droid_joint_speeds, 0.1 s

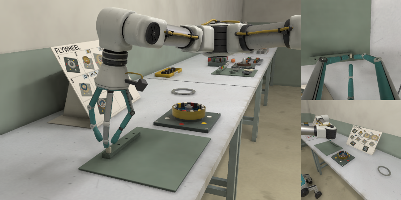R joints 88 28 -81 109 76 -96 25, 611 -33 47, 14 -1 -99, 59 81 8, 25, tips 0 -15 200, 16 9 199, -21 12 199. Torso joints 255. Base. Camera 207 598 356, 39 -88 -26, -91 -41 0

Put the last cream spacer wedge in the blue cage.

[0.00, 0.00, 0.00, 0.00, 0.00, 0.00, 0.00, 0.84, 0.000, 0.000, 0.000, 0.000, 0.000, 0.000, 0.000, 0.000, 0.000, 0.000, 0.000, 0.000, 0.00]
